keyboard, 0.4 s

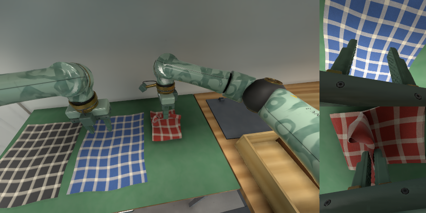R 24 418 352, 2 99 -17, -15 17 97, 8. L -212 381 258, -1 100 0, 99 1 16, 51. Base. Head -10 46. Camera 493, 0 72 69, 100 0 0

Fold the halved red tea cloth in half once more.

R> a2 f22 w23 k2 l1 x1
